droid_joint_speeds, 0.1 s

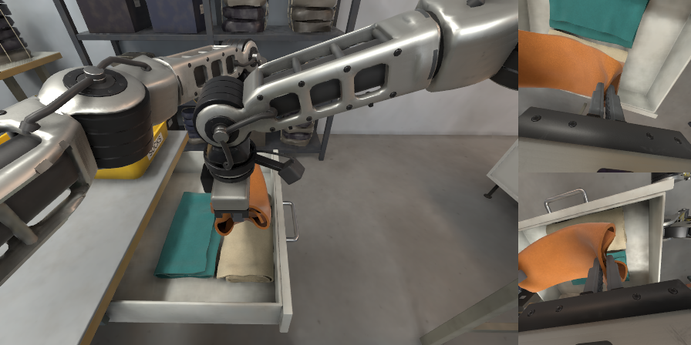R joints 113 6 -109 101 -78 71 1, 387 37 808, 14 0 -99, -99 0 -14, 8. L joints 95 -8 -106 21 -68 97 -61, 571 39 810, -15 0 -99, 99 1 -15, 5. Torso joints 240. Base. Head 0 40. Camera 125 0 1123, 76 0 -65, 0 -100 0

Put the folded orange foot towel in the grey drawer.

[0.01, 0.00, 0.01, 0.01, 0.01, 0.01, 0.01, 0.95, 0.01, 0.01, -0.03, 0.03, 0.03, -0.01, 0.01, 0.96, -0.091, 0.000, 0.000, 0.00, 0.00, 0.00]
